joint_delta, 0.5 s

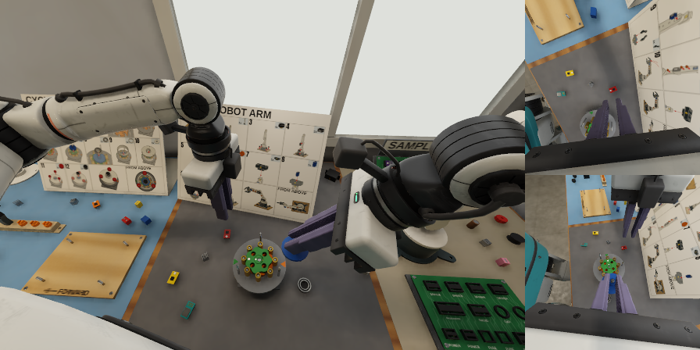R joints 110 36 -101 127 -77 50 3, 331 23 168, 2 52 -85, 100 -8 -3, 14. L joints 87 49 -78 121 93 -99 -16, 381 191 127, 0 0 -100, 100 5 0, 18. Torso joints 321. Base. Head 18 44. Camera 149 25 495, 69 22 -69, 31 -95 0

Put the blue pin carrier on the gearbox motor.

R426395504429475443407486 L501500501500502499500500 T499 B500500500 E500500
